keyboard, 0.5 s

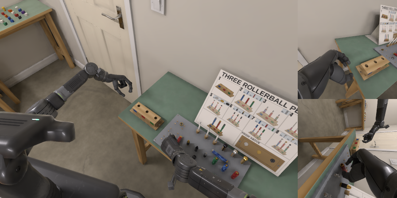R 78 847 374, 39 74 54, -81 0 58, 12, tips 15 28 124, 15 66 125, 6 44 75, -10 40 66, -22 39 59. L -162 809 672, 43 74 -51, -76 -1 -65, 30, tips 15 -25 124, 23 -69 125, 6 -69 125, -10 -40 66, -21 -39 60. Base. Camera 868, -4 79 61, 100 5 0

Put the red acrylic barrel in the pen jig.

R> f5 x1 thumb 0 3 -1 index 0 -2 0
